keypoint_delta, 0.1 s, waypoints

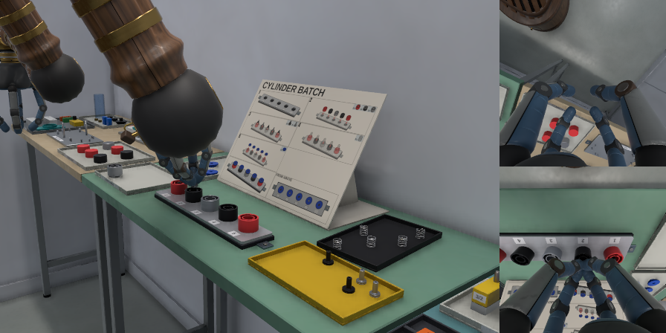R -127 298 1020, 23 96 18, 12 -21 97, 1, tips 0 -10 178, 11 0 178, 0 11 179, -10 0 179. L -667 248 1358, 0 100 0, -93 0 -36, 47, tips 0 33 179, 33 0 179, 0 -34 179, -34 0 179. Base. Camera 371, 0 26 97, 100 -1 0

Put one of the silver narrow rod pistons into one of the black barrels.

R497508500503499504501501496t499522485i470497477m502466474r533502475 L500500500496500498505500501t500499500i500500500m500500500r500500500 B500500499
